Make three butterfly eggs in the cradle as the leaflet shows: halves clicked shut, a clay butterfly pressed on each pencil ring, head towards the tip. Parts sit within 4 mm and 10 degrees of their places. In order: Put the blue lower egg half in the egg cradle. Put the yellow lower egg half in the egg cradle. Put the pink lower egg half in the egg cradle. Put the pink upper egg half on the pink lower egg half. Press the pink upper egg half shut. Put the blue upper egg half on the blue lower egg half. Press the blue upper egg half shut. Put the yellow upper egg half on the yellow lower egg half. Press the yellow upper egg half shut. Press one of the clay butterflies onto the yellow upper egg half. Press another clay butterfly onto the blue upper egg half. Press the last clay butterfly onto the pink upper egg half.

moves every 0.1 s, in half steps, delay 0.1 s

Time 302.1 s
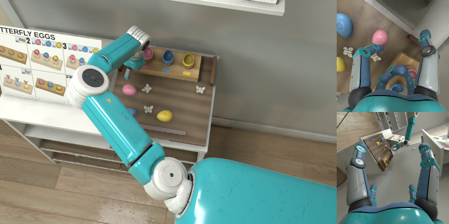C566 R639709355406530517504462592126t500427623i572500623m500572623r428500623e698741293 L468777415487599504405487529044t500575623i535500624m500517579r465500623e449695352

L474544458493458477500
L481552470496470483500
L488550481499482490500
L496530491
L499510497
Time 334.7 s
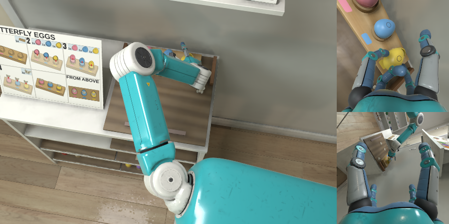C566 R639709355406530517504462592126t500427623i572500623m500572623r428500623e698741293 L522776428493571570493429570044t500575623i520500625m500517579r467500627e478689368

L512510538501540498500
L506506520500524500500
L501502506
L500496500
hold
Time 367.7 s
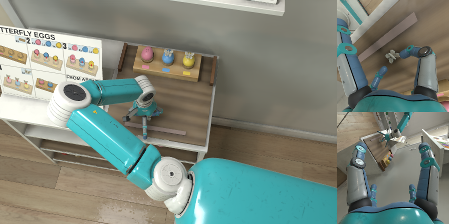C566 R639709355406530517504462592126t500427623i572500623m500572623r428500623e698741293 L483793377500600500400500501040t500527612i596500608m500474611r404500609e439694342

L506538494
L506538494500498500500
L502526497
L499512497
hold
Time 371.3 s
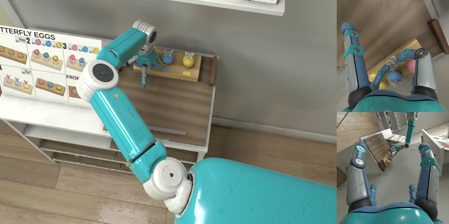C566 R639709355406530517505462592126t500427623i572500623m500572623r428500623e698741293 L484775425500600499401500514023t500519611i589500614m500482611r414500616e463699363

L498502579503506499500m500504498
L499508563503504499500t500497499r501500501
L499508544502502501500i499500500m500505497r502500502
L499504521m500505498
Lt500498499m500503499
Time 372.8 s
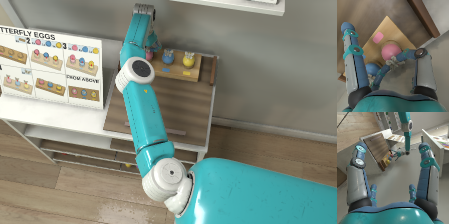C566 R639709355406530517504462592126t500427623i572500623m500572623r428500623e698741293 L483780442500600500402500518023t500519611i590500614m500482611r415500617e480712371

L498502499
hold
L500494500
L498488499i501500499m500504498r499500500
L499488497m500505498r500500501
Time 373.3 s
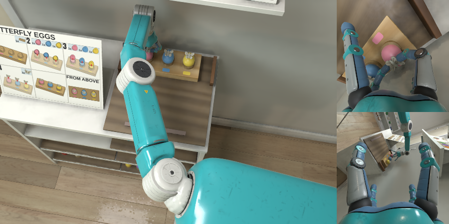C566 R639709355406530517504462592126t500427623i572500623m500572623r428500623e698741293 L483780442500600500402500518023t500518611i590500614m500482611r415500617e480713371

L499490497i500500499r501500501
Lm500504498r499500499
Lm500503498r497500498
Lr498500498
L499500497i504500497
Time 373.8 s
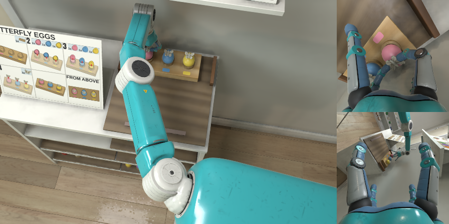C566 R639709355406530517504462592126t500427623i572500623m500572623r428500623e698741293 L483779442500600500402500518023t500519611i586500617m500482611r412500615e480712371

L499504497
Lr501500500
hold
hold
hold
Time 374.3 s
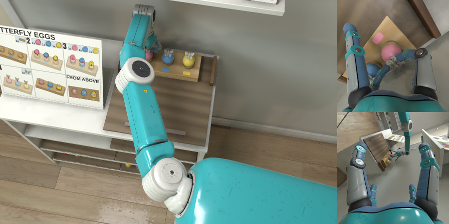C566 R639709355406530517504462592126t500427623i572500623m500572623r428500623e698741293 L483780442500600500402500518023t500519611i588500615m500482611r414500616e480712371

hold
hold
hold
hold
Lt500499499i502500499m500502499
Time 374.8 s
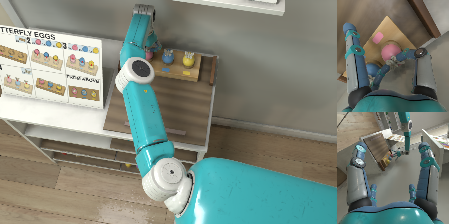C566 R639709355406530517504462592126t500427623i572500623m500572623r428500623e698741293 L483780442500600500402500518023t500519611i588500615m500482611r414500616e480712371

Lt500499500i501500500m500501500
Lt500501500m500499500
Lt500503500m500497500
Lt500504500m500496500
Lt500507500i502500498m500493500r498500499
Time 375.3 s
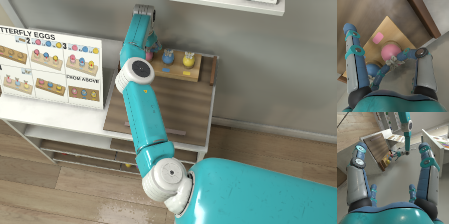C566 R639709355406530517504462592126t500427623i572500623m500572623r428500623e698741293 L483780442500600500402500518028t500521611i587500616m500480611r414500616e480712371

Lt500505500i505500496r494500496
Li504500497r494500496
Lr494500495
Li507500494m500499500r495500496
Lr496500497
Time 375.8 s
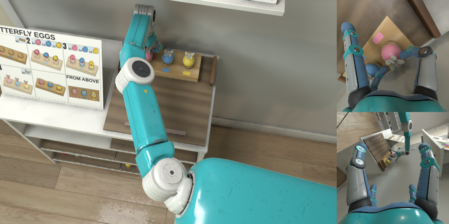C566 R639709355406530517504462592126t500427623i572500623m500572623r428500623e698741293 L483780442500600500402500518039t500527611i591500613m500474611r407500611e480712371

Li506500495
Li503500497
Li503500497
Li502500498
hold
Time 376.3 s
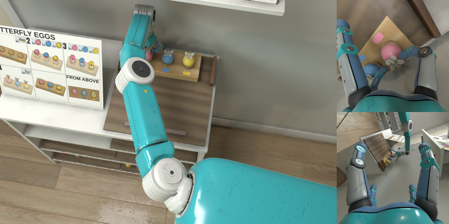C566 R639709355406530517504462592126t500427623i572500623m500572623r428500623e698741293 L483780442500600500402500518039t500527611i596500609m500474612r404500609e480712371

hold
L500488500t500505501m500493502
L499476497t500509507m500484511
L497452489t500522512m500478511
Re500498500 L495432478t500524509m500477507e458438484
L490424463t500526504m500473502
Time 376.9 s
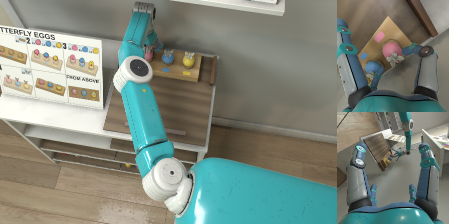C566 R639709355406530517504462592126t500427623i572500623m500572623r428500623e698741293 L483773441500600500402500518072t500542621i596500608m500456622r404500609e475705370

L488430448t500524501m500477501
L486444435t500517500m500482500
L487458433500500500500
L488470436t500505500
L489480442t500502500
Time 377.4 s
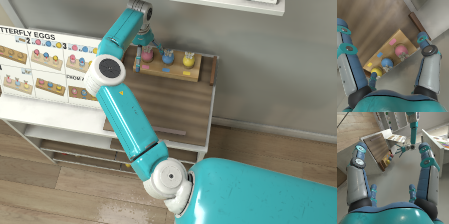C566 R639709355406530517504462592126t500427623i572500623m500572623r428500623e698741293 L480759426500600500402500517126t500571623i596500608m500428623r404500609e457691358

L493486455e470480469
L495492471
L498494485
hold
hold
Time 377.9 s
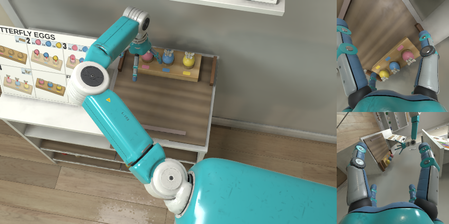C566 R639709355406530517504462592126t500427623i572500623m500572623r428500623e698741293 L479757417500600500402500517126t500572623i596500608m500427623r404500609e452688353

hold
hold
hold
hold
hold
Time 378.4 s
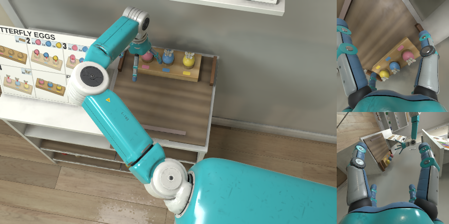C566 R639709355406530517504462592126t500427623i572500623m500572623r428500623e698741293 L479757417501600500402501517126t500572623i596500608m500427623r404500609e452688353

hold
hold
hold
hold
hold
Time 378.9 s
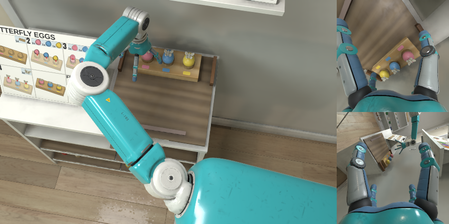C566 R639709355406530517504462592126t500427623i572500623m500572623r428500623e698741293 L479757417501600500402501517126t500572623i596500608m500427623r404500609e452688353

done
